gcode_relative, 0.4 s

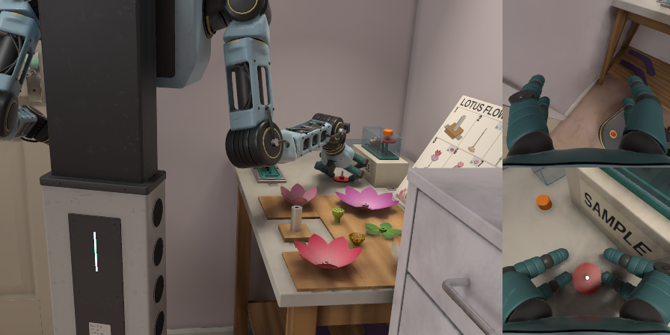R 405 -473 794, 65 -27 -71, -38 -92 0, 41, tips 19 -29 113, 19 29 113, -19 28 113, -19 -28 113. L 314 230 807, 67 -47 -57, -57 -82 0, 112, tips 19 66 131, 19 -66 131, -19 -66 131, -19 66 131. Base. Camera -1006 -428 1218, 95 15 -29, 17 -99 4

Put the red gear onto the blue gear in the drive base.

T1 G91 G1 X-0.7 Y-1.3 Z-2.1 A0.0 B0.0 C0.0 S18.2
T1 M100 (thumb) 0.0 8.8 -2.6
T1 M100 (index) 0.0 -8.5 -2.5
T1 M100 (middle) 0.0 -8.8 -2.1
T1 M100 (ring) 0.0 8.9 -2.2
